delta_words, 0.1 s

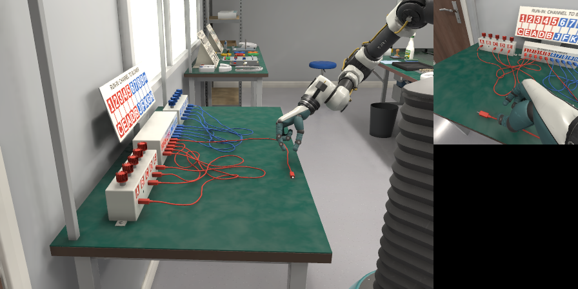R 220 433 1132, -4 85 -52, -100 -1 6, 10, tips 15 29 125, 15 64 126, 6 44 74, -10 40 66, -22 39 59. Base. Camera 507, 0 35 94, 100 1 0

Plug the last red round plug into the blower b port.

R left 1 down 2 near 3 close 1t500500500i500500500m500500500r500500500l500500500
